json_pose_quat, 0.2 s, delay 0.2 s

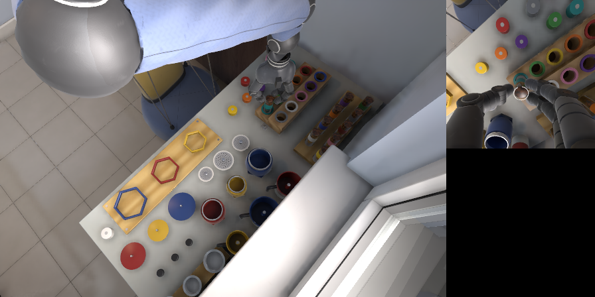R 654 -38 895, 0 0 -100, 68 73 0, 23, tips 0 -25 176, 15 17 177, -15 24 178. Base. Camera 866 -471 1655, -26 24 -94, 76 65 -4
{"arm": {"position": [0.654, -0.038, 0.895], "rotation": [0.002, 0.366, 0.930, -0.002], "gripper": 0.023, "thumb": [0.000, -0.025, 0.176], "index": [0.015, 0.017, 0.177], "middle": [-0.015, 0.024, 0.178]}, "base": [0.000, 0.000, 0.000]}

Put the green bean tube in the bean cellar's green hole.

{"arm": {"position": [0.656, -0.037, 0.931], "gripper": 0.035, "thumb": [0.000, -0.030, 0.176], "index": [0.015, 0.027, 0.177], "middle": [-0.015, 0.028, 0.178]}}
